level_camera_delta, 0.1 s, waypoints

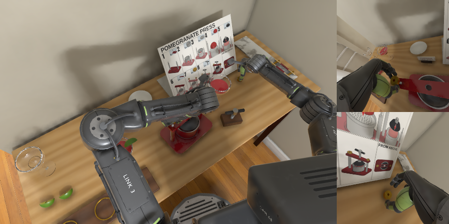R 365 863 722, -1 100 1, 21 0 98, 46, tips 15 16 124, 23 77 125, 6 78 126, -10 40 66, -21 39 59. L 0 695 366, 1 100 0, 97 -1 -25, 23, tips 15 -27 124, 24 -65 125, 7 -64 125, -10 -43 56, -22 -42 51. Base. Camera 915, -2 87 50, 100 2 0

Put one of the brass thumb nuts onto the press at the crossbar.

R500500500500500500499t500500500i500500500m500501500r500500500l500500499 L501508499500500500485t501490498i499504499m500505498r500500500l501501501 B500500500
